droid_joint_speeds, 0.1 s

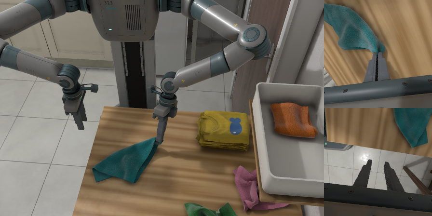R joints 98 37 -112 120 87 -71 -4, 509 -161 132, 0 1 -100, 100 -7 0, 36. L joints 96 41 -125 127 50 -54 -15, 541 161 74, 33 -17 -93, -83 42 -37, 3. Torso joints 725. Base. Camera 1388 198 1184, -68 -2 -74, -2 100 -1

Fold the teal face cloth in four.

[0.00, 0.00, 0.00, 0.00, 0.00, 0.00, 0.00, 0.72, -0.23, 0.13, 0.00, 0.12, -0.22, -0.23, 0.42, 0.99, 0.000, 0.000, 0.000, 0.00]
